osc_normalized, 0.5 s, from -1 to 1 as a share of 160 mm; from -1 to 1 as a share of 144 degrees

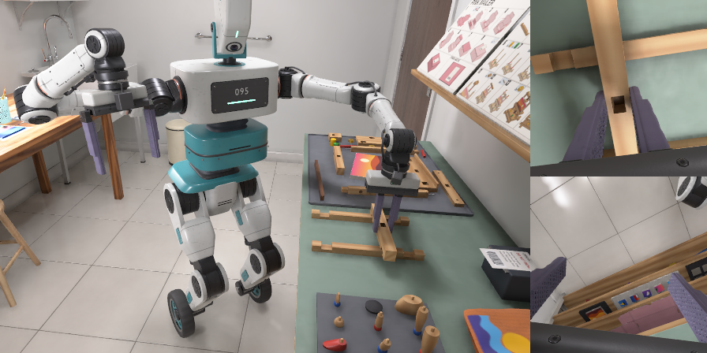R 313 -394 1024, 14 3 -99, -26 97 0, 128. L 605 196 805, 0 0 -100, -63 -78 0, 28. Base. Camera 1152 -564 1379, -75 49 -44, 54 84 3

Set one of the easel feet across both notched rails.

[0.000, 0.000, 0.000, 0.000, 0.000, 0.000, -1.00, 0.032, 0.224, 0.018, -0.011, -0.016, -0.001, 0.99, 0.000, 0.000, 0.000]
